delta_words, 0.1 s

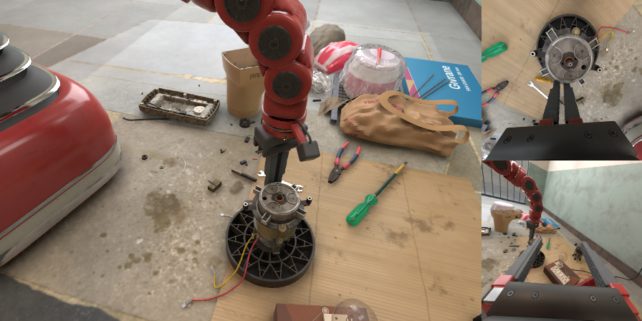R -111 183 0, 76 7 65, 65 -21 -73, 80. L 73 427 375, 0 100 0, -90 0 -44, 7. Camera 572, 2 70 71, 100 -2 0

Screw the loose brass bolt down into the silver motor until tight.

R tipaway 0 L right 3 away 1 cw 30 close 7
